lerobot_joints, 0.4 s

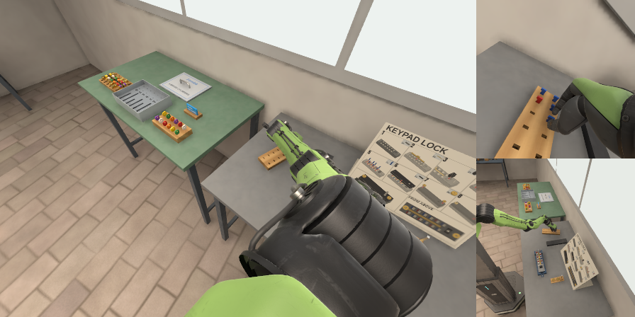R joints 18 44 42 -66 89, 369 -680 48, -2 -7 -100, -26 -96 7, 4, tips 15 33 125, 16 60 125, 7 43 74, -10 40 66. Torso joints 873. Base. Head -46 52. Camera 102 -54 772, 43 -45 -78, -72 -70 0
{"j1.pos": 17.8, "j2.pos": 43.6, "j3.pos": 42.4, "j4.pos": -65.7, "j5.pos": 89.4, "grip.pos": 4, "thumb_x.pos": 15.2, "thumb_y.pos": 32.6, "thumb_z.pos": 124.8, "index_x.pos": 15.7, "index_y.pos": 60.2, "index_z.pos": 125.5, "middle_x.pos": 6.6, "middle_y.pos": 43.3, "middle_z.pos": 73.9, "ring_x.pos": -10.3, "ring_y.pos": 40.4, "ring_z.pos": 65.6, "t1.pos": 873.4, "forward.pos": 0.0, "left.pos": 0.0, "turn_left.pos": 0.0, "pan.pos": -45.8, "tilt.pos": 51.6}

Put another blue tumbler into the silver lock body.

{"j1.pos": 17.8, "j2.pos": 43.7, "j3.pos": 42.5, "j4.pos": -65.8, "j5.pos": 89.4, "grip.pos": 4, "thumb_x.pos": 14.9, "thumb_y.pos": 33.0, "thumb_z.pos": 124.8, "index_x.pos": 15.6, "index_y.pos": 60.5, "index_z.pos": 125.5, "middle_x.pos": 6.6, "middle_y.pos": 43.3, "middle_z.pos": 73.8, "ring_x.pos": -10.3, "ring_y.pos": 40.0, "ring_z.pos": 65.3, "t1.pos": 865.2, "forward.pos": 0.0, "left.pos": 0.0, "turn_left.pos": 0.0, "pan.pos": -45.7, "tilt.pos": 51.5}
